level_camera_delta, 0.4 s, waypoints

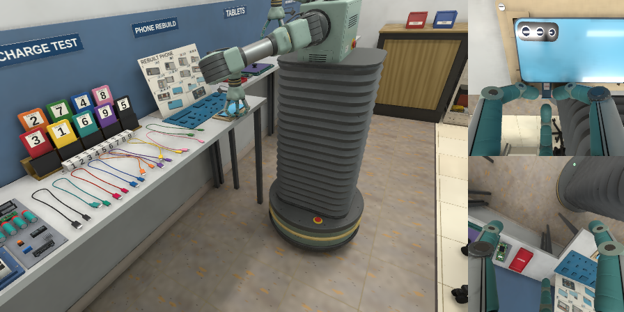R 222 227 1578, 0 100 0, -54 0 -84, 142, tips 0 -82 147, 71 41 147, -71 41 147. L -23 497 1132, 0 100 -1, 5 1 100, 24, tips 0 20 132, 18 -10 132, -18 -10 132. Base. Camera 1310, -4 54 84, 100 8 0

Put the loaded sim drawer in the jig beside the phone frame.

R500500500500500500500t500500500i500500500m500500500 L501503502500500500501t500500500i499500500m500500500 B500500500
